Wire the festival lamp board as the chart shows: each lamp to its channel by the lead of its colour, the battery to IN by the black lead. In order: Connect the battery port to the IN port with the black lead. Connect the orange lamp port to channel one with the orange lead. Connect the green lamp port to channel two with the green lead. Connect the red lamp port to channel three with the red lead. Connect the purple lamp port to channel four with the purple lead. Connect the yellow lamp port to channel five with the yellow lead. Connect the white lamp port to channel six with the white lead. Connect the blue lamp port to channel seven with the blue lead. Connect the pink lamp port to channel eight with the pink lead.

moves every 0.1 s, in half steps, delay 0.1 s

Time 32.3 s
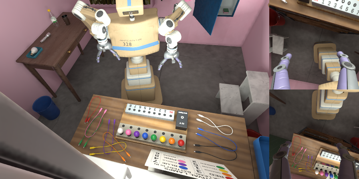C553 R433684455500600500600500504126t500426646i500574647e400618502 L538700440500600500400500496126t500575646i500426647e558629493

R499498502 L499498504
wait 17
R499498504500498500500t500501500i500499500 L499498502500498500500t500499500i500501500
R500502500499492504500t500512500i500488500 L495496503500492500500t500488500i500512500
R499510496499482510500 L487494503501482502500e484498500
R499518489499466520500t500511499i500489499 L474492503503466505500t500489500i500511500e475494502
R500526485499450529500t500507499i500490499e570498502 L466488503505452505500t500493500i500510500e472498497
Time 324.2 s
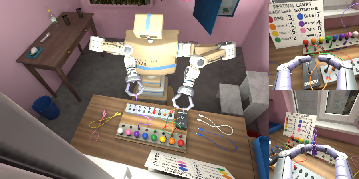C553 R483694387516533407401502483004t500489630i500510631e423652463 L548715373467555423408500539016t500517630i500484630e621668447

B438492545
B442492542
B451494535
B462496527
B476498518
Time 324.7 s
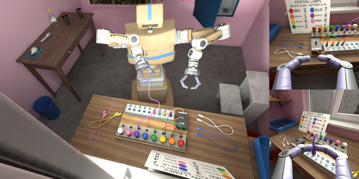C553 R500694411529533410404502470004t500489630i500510631e430653478 L567715407478555419404500526016t500517630i500484630e629668489

hold
hold
hold
hold
hold
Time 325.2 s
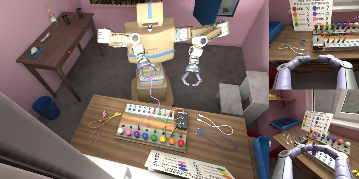C553 R502695413530533410405502469004t500489630i500510631e431653480 L568716409479555419403500525016t500517630i500484630e629668493

hold
hold
hold
hold
R501496488
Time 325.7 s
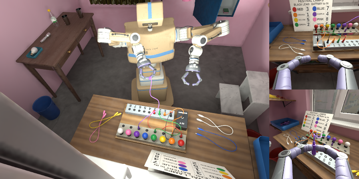C553 R502694413530533410405502469004t500489630i500510631e431652480 L568715409479555419403500525016t500517630i500484630e629668493

R507496467498500499500
R514498433496502499500
R520498408495502497500t500509495i500484489
R526498387493500496500t500511493i500482487
R527498375490500497500t500513492i500479485
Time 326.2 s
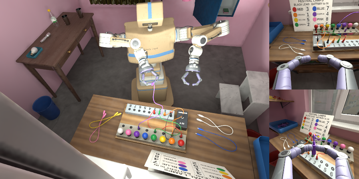C553 R506695398529531409405502470004t500489630i500510631e433658475 L568715409479555419403500525016t500517630i500484630e629668493

R528502373490500497500t500514491i500477482
R525508384490500497500t500516489i500475479
R514530409491500495500t500517488i500473477
R501556440493500496500
R483588477492504498500
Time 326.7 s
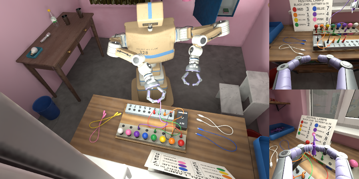C553 R511701368528525407404502471004t500489630i500510630e445674465 L568715409479555419403500525016t500517630i500484630e629668493

R472602511490508497500 L497496503
R458604541486518496500
R447596558480526497500t500515489i500475479
R448580563474530495500t500517488i500473477
R454570554472528495500
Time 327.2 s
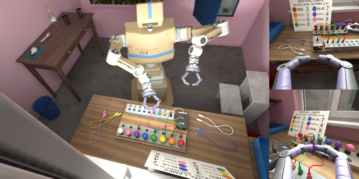C553 R501725376513511402401502487004t500489630i500510630e441686461 L568715410479555419403500525016t500517630i500484630e629668493

R472564536474520497500
R485554519478512498500
R494538509482506499500t500516489i500474479
R497522505490502499500t500514491i500476482
Rt500510494i500481487
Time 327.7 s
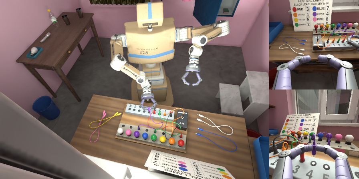C553 R497737381504495400400502496004t500489630i500510630e447696460 L568715409479555419403500525016t500517630i500484630e629668493

R498500501t500507496i500486490
hold
hold
hold
hold
hold
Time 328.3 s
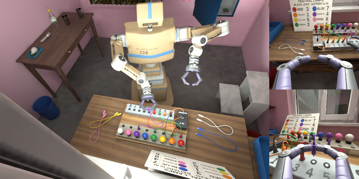C553 R497738381504494400400502496004t500489630i500510630e448697460 L568715409479555419403500525016t500517630i500484630e629668493

R497496503498500499500
hold
R497496503
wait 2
R498500501
R498504501
R499508504
